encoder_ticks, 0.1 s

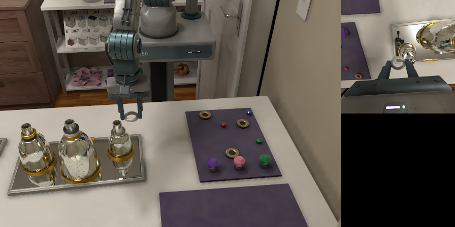R joints 12 38 0 101 0 41 -15, 570 -105 167, 0 0 -100, 6 -100 0, 40. Torso joints 601. Base. Camera 1304 -46 769, -77 6 -63, 7 100 0
2180,2476,2047,3199,2050,2518,1876,40,601,0,0,2048

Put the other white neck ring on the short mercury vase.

2221,2479,2048,3199,2049,2516,1836,0,601,0,0,2048
